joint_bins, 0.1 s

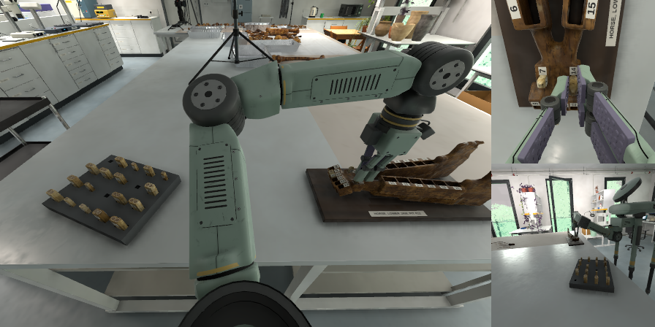R joints -15 115 75 102 62 98 -3, 560 -306 117, 0 0 -100, -100 0 0, 9. Torso joints 617. Base. Head -1 43. Camera 239 -1 451, 73 -1 -68, -1 -100 0

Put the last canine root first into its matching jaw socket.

128 127 129 129 129 127 128 14 128 128 128 128 128 128
